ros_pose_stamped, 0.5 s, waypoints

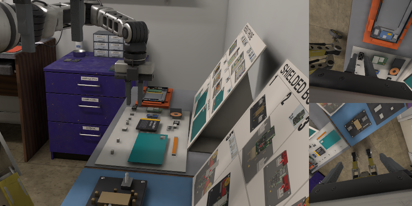R 384 -42 285, 0 0 -100, 0 -100 0, 110. L 295 391 29, 1 0 -100, 94 34 0, 23. Base. Camera 811 -517 394, -42 85 -33, 89 45 3
right_pose: {position: {x: 0.3837, y: -0.0418, z: 0.2852}, orientation: {x: 1.000, y: 0.000, z: 0.000, w: 0.000}}
right_gripper: {position: 0.1100}
left_pose: {position: {x: 0.2954, y: 0.3906, z: 0.0292}, orientation: {x: 0.573, y: 0.820, z: 0.000, w: 0.004}}
left_gripper: {position: 0.0228}
base: {forward: 0.0000, left: 0.0000, turn_left: 0.000}

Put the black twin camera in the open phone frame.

right_pose: {position: {x: 0.3837, y: -0.0419, z: 0.2852}, orientation: {x: 1.000, y: 0.000, z: 0.000, w: 0.000}}
left_pose: {position: {x: 0.2965, y: 0.3906, z: 0.0231}, orientation: {x: 0.573, y: 0.819, z: -0.001, w: 0.004}}
